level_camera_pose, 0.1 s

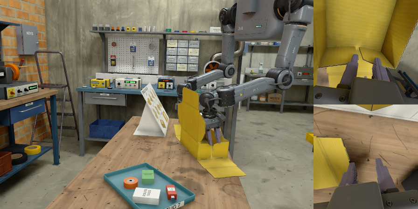R 171 419 1531, 0 100 2, -22 -2 98, 40. L 279 396 1118, 22 97 4, 95 -23 22, 31. Base. Camera 482, 1 20 98, 100 -3 0
R543605633500600502478498598040 L570599529522597504595477522031 B500500500

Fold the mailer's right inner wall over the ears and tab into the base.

R545602627500600500478500598043 L571602530524597505595476522033
